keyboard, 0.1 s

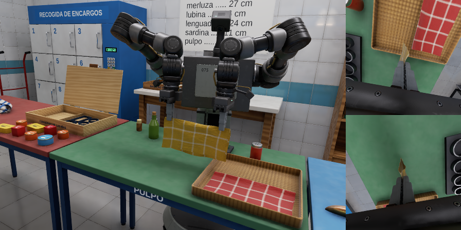R -1 276 970, -1 100 0, 46 0 89, 2. L 198 277 868, 0 100 0, -46 0 -89, 2. Base. Camera 466, 1 26 96, 100 -4 0

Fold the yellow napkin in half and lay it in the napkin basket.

R> d23 s1 z2 L> d23 s1 x2
